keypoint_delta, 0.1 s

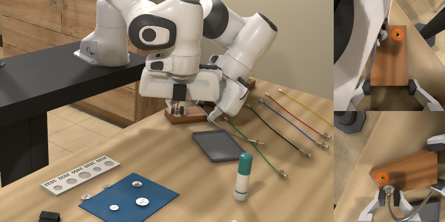R 62 523 1170, 0 100 0, 100 0 -2, 14. L 139 542 1215, -50 85 -18, -34 0 94, 60. Camera 560, 3 41 91, 100 -7 0

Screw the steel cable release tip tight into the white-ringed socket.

R500500500504500500495500499 L500500500502500496499500504
